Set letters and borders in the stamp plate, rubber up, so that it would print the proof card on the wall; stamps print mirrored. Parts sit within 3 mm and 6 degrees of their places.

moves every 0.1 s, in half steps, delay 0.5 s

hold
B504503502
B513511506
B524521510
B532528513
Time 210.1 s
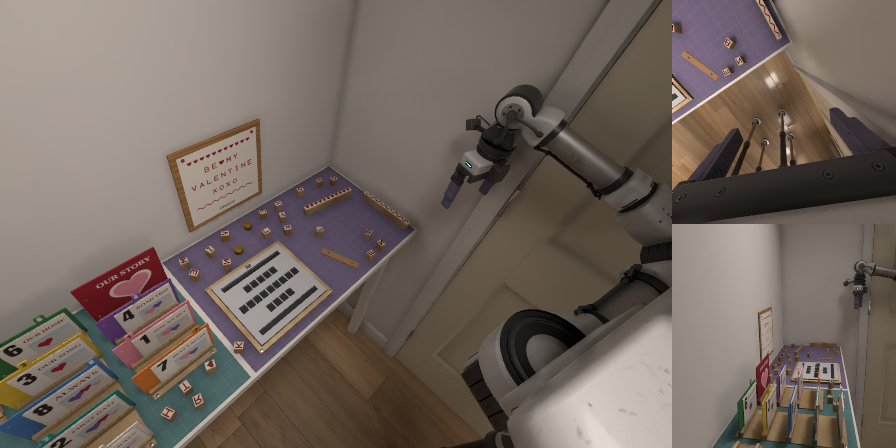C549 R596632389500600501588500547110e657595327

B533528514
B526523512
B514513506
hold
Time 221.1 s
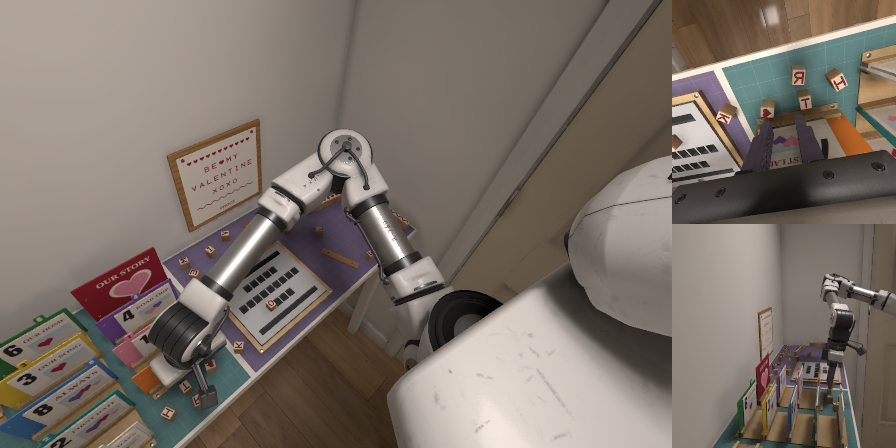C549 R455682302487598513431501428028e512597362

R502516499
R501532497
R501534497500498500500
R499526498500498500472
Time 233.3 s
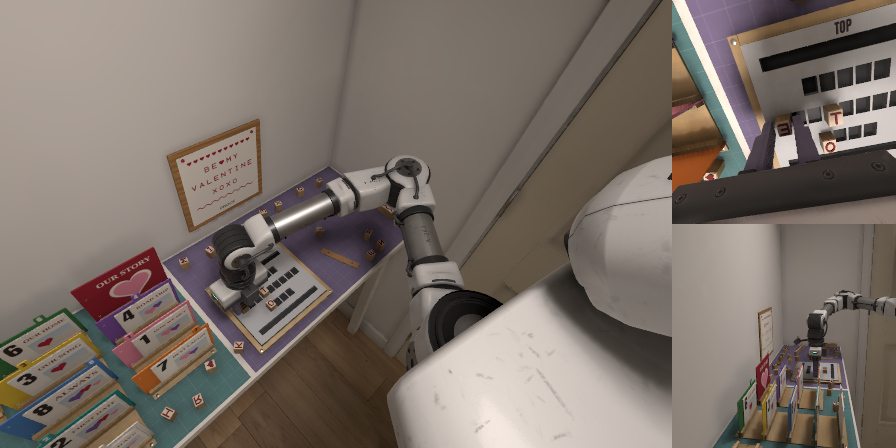C549 R474689343500600500570500572023e554616381

R452512595500546500500
R463526570501534502500
R477534543501520502500
R490526517
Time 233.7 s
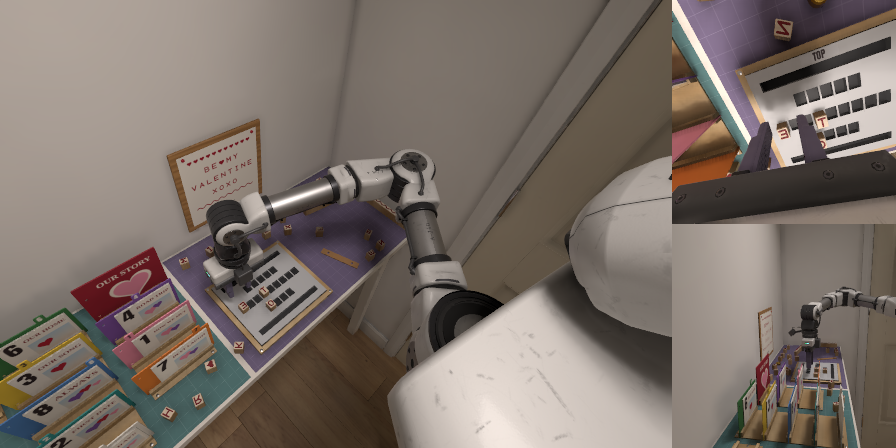C549 R468681355500600500582500558032e553613380

R497512503
hold
hold
R499516503
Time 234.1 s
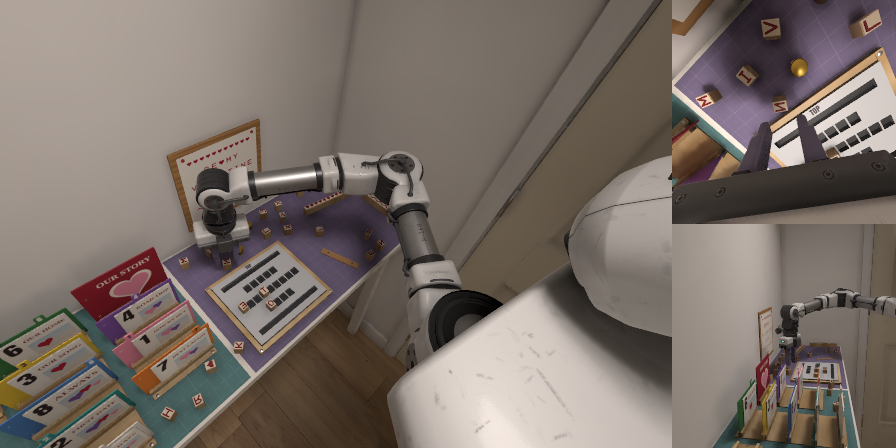C549 R460684371500600499594500534032e549615380

R499530503
R500534500
R500524500500500500468
R500514500
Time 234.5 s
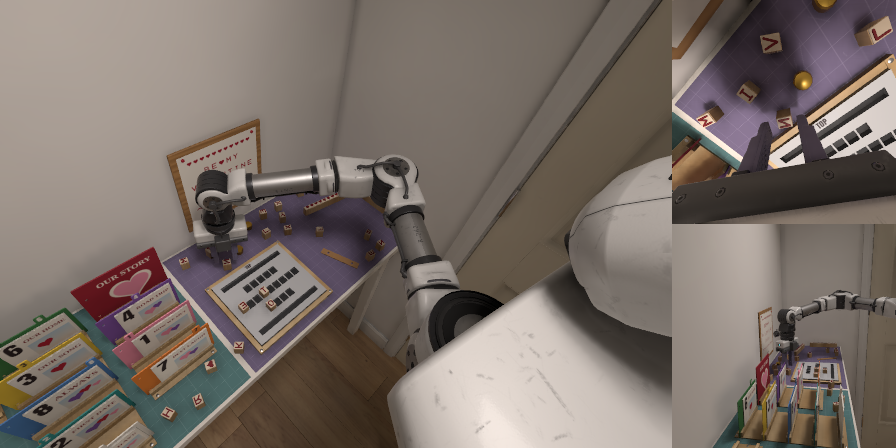C549 R458688374500600500595500531032e548617380

hold
hold
hold
hold
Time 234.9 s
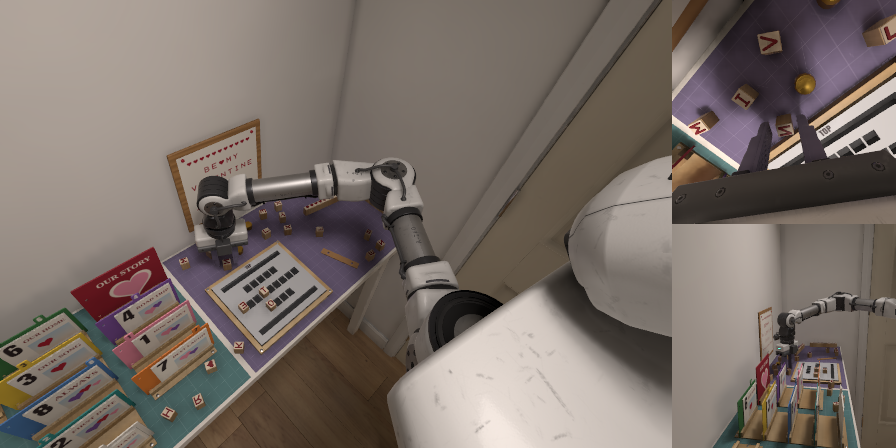C549 R458692374500600500595500531032e547619380

R503494501500502500500
R518470501500512500500
R537444499500526500500
R565428494500546500500
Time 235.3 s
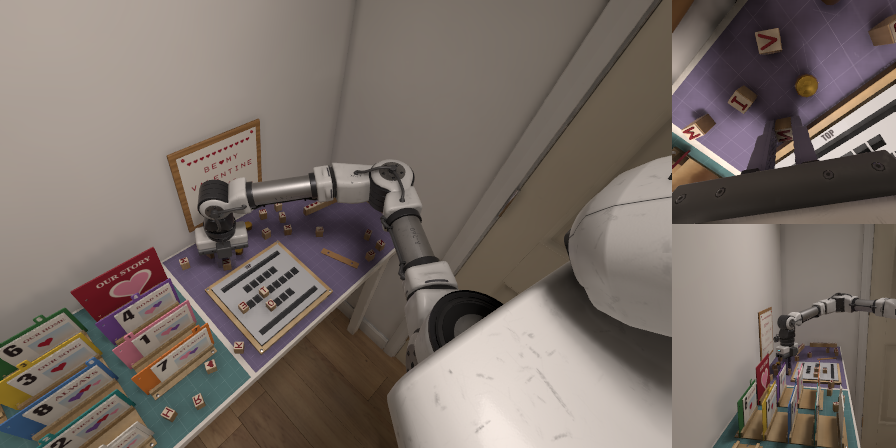C549 R458694374500600500595500531019e547620380

R585432485499566498500
R579456462499578498500e575466496
R562486436499582498500
R533514410499580498500
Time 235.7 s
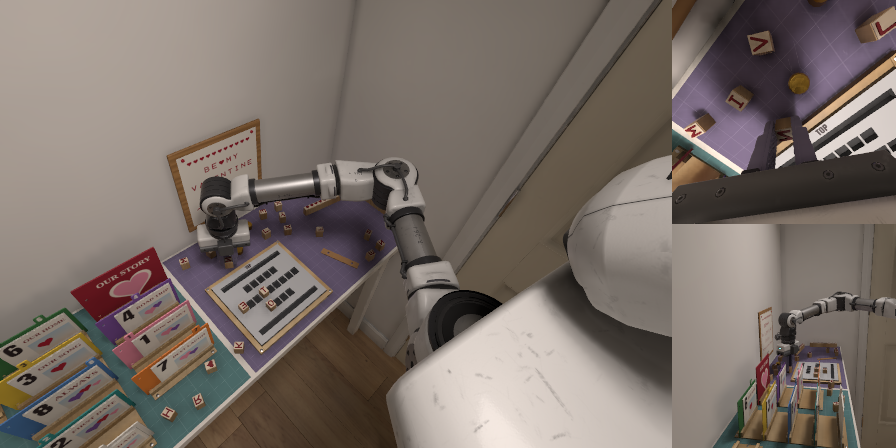C549 R461690374500600500597500525019e549619380

R510532396499576498500
R498542409499558498500
R495544439500536500500
R495532469498518501500
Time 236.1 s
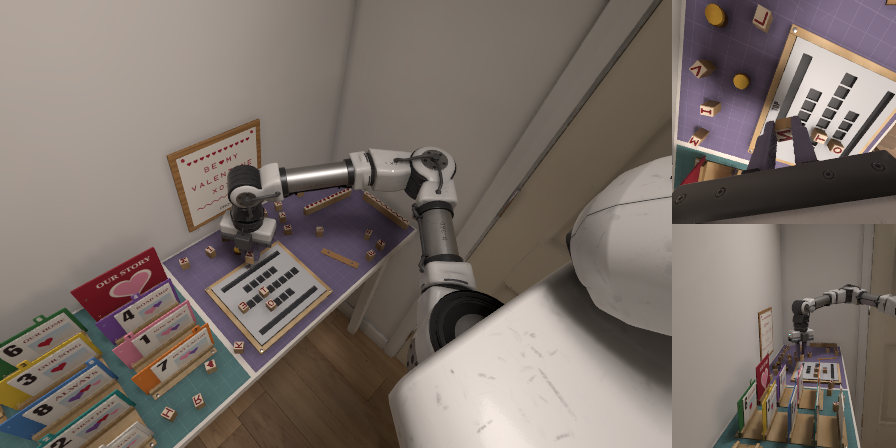C549 R477678366499600500595501469019e566609380

R498514490
R499504498500502500500
hold
hold
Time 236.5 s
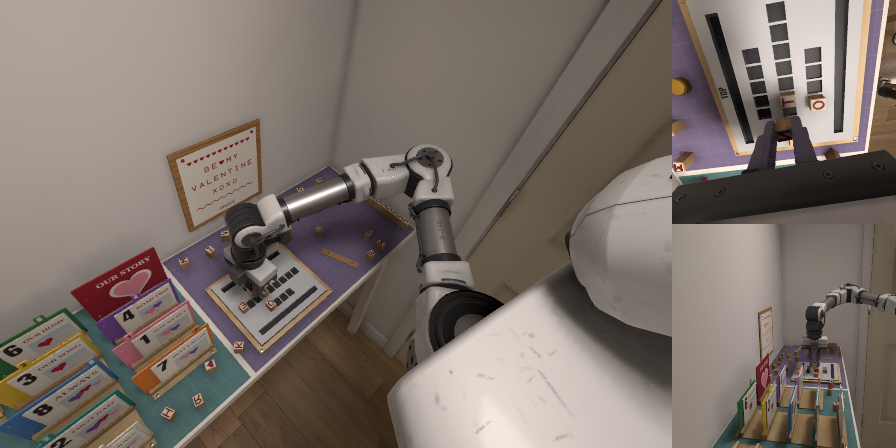C549 R478686348500600500574500433019e560609380

hold
R500506500
R499514503
R499520503
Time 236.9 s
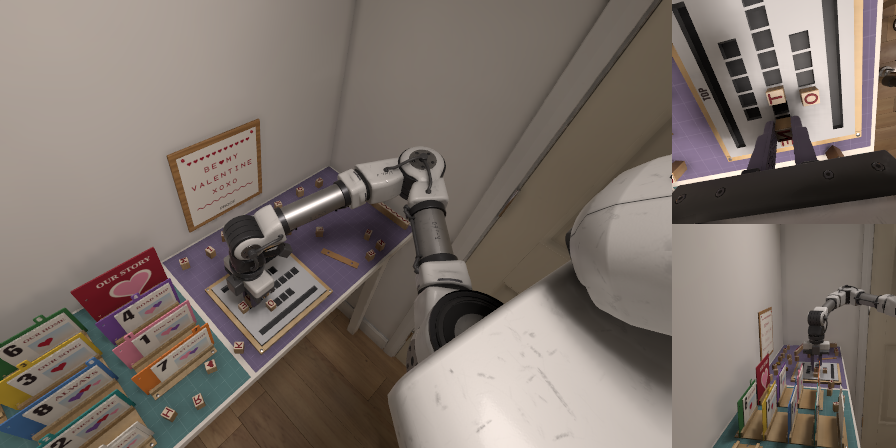C549 R478688347500600500572500431019e559610380

R500520500
hold
hold
hold
R500502500500500500510
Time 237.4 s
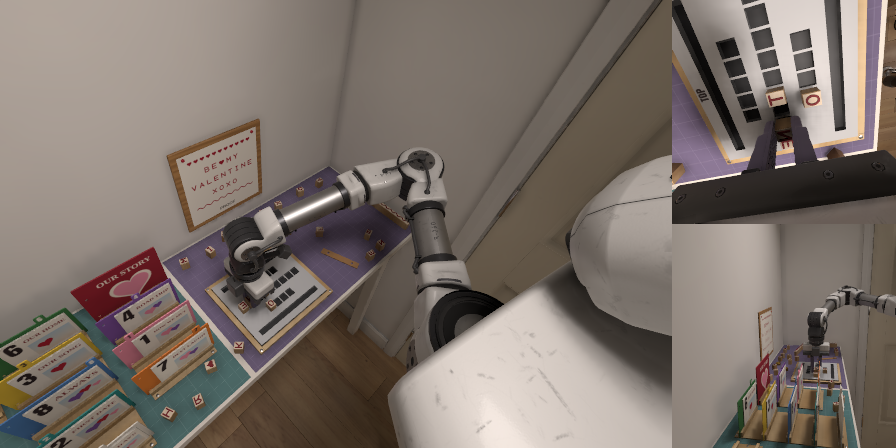C549 R478691347500600500572500431019e559612380

R500502500500500500508
hold
hold
R501484502
R501458502
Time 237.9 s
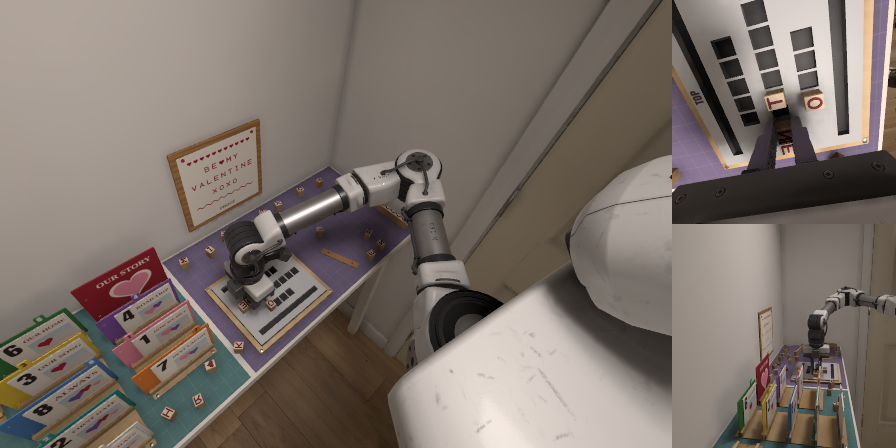C549 R478692347500600500572500431019e559612381

R494452507
R485472515500498500500
R467490536500494500540
R449494559500492500540
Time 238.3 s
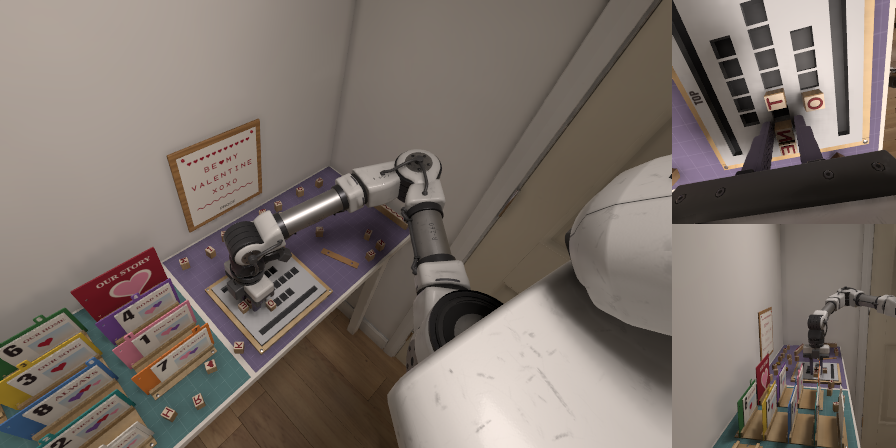C549 R478691347500600500572500431027e559612380

R437494575500490500540
R428498581500488500540
R426502582501488502540
R430506580501490502500
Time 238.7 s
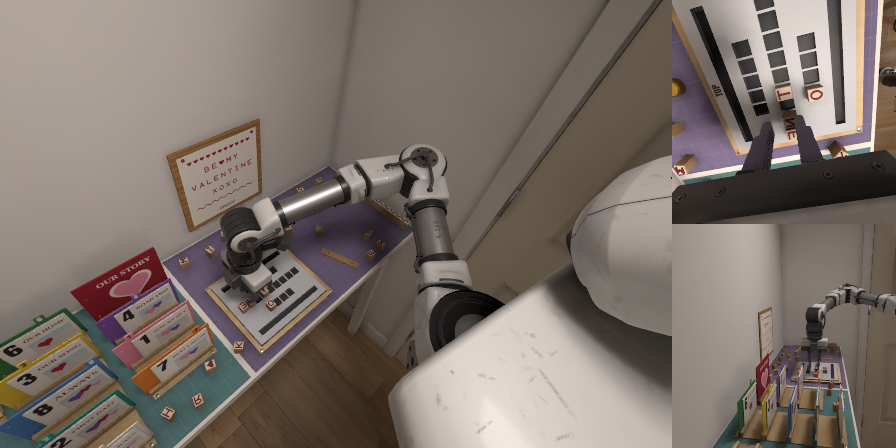C549 R476685349500600500573500432027e559609380

R442510568501490502500
R460514548
R476514526501496502500
R490510511
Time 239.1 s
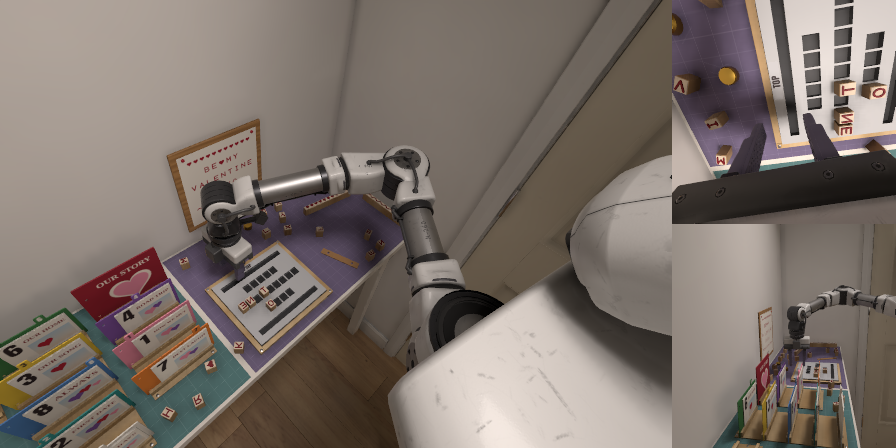C549 R462684365500600500578500437055e551610380

R497506503
hold
hold
hold
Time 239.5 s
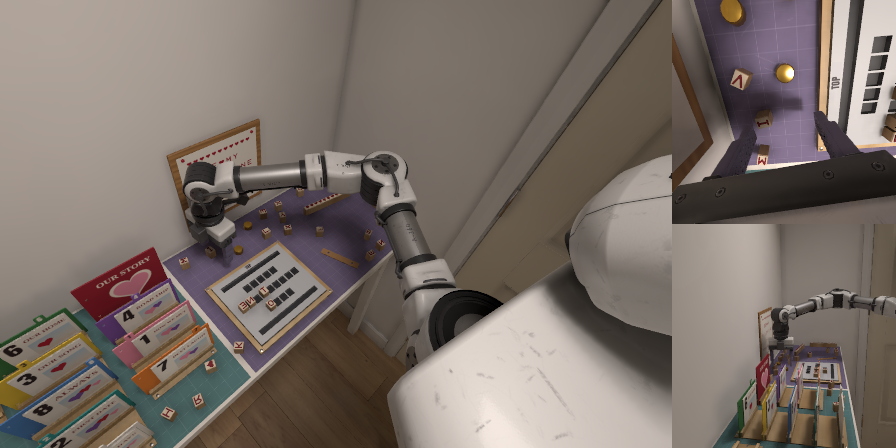C549 R451687378500600500582500442073e541615379

R500514500
R502530499
R502534499
R500526500500500500460
R498512501500500500460
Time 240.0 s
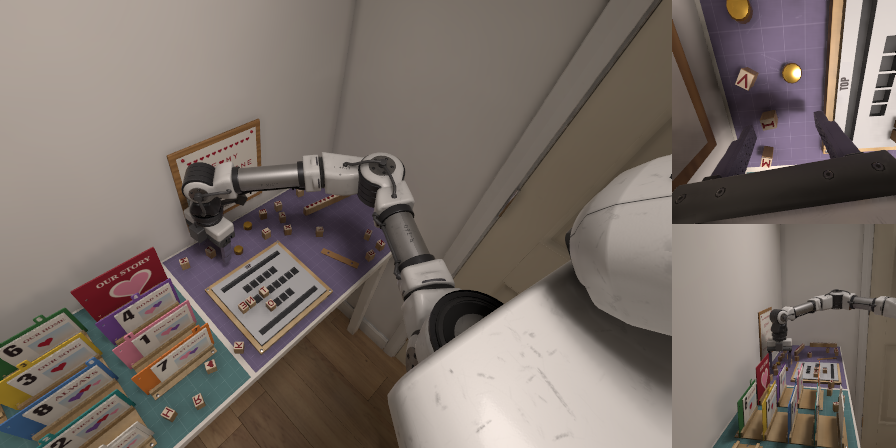C549 R451688378500600500582500442073e541615379

R500504500500500500460
R500500500500500500460
R500500500500500500460
R500500500500500500462
